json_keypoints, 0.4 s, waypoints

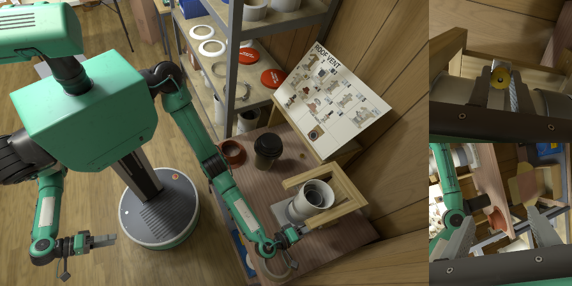R 286 -220 922, 38 81 -44, -22 -38 -90, 68. L 759 396 913, 35 94 0, 4 -1 -100, 24. Base. Camera 665 -17 1813, -43 35 -83, 65 76 -1
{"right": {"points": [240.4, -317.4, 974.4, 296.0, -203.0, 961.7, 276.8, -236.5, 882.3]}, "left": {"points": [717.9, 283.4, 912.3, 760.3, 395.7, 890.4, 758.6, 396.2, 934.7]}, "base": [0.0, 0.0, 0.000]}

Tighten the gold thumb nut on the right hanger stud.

{"right": {"points": [240.6, -317.3, 974.3, 296.2, -202.8, 961.6, 277.1, -236.4, 882.2]}, "left": {"points": [717.8, 283.1, 911.6, 755.9, 397.0, 896.0, 762.9, 394.4, 927.3]}}
